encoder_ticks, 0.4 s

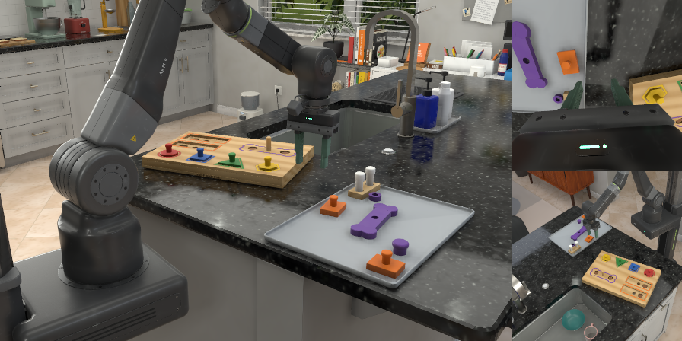R joints -6 38 83 1 59 -18, 574 -9 108, 0 1 -100, -39 92 1, 52. Torso joints 524. Base. Camera -248 -881 531, 56 75 -35, 80 -60 -1
1980,2480,2989,2055,2722,1848,52,524,0,0,2048

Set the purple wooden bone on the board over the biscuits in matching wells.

2107,2521,2928,2051,2744,1743,52,524,0,0,2048
